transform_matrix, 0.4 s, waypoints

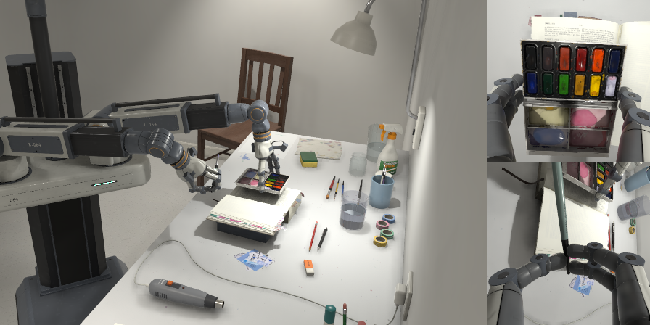R 451 403 155, 1 67 -74, 54 62 57, 0, tips 0 -11 129, 12 6 130, -12 7 131. L 384 638 113, 13 14 -98, 67 -74 -2, 121, tips 0 73 146, 12 -65 147, -12 -65 147. Camera 1662 -118 872, -80 41 -43, 44 90 3
right matrix: -0.843 0.538 0.012 0.451 0.407 0.622 0.670 0.403 0.353 0.569 -0.743 0.155; gripper: 0.000; thumb: 0.000 -0.011 0.129; index: 0.012 0.006 0.130; middle: -0.012 0.007 0.131
left matrix: 0.729 0.671 0.134 0.384 0.656 -0.741 0.141 0.638 0.194 -0.015 -0.981 0.113; gripper: 0.121; thumb: 0.000 0.073 0.146; index: 0.012 -0.065 0.147; middle: -0.012 -0.065 0.147

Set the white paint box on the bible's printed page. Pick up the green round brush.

right matrix: -0.909 0.417 0.001 0.461 0.293 0.637 0.713 0.403 0.296 0.648 -0.701 0.158; thumb: 0.000 -0.005 0.126; index: 0.012 0.002 0.128; middle: -0.012 0.002 0.128
left matrix: 0.746 0.651 0.138 0.389 0.635 -0.759 0.144 0.638 0.198 -0.020 -0.980 0.088; gripper: 0.106; thumb: 0.000 0.063 0.149; index: 0.012 -0.055 0.149; middle: -0.012 -0.056 0.149
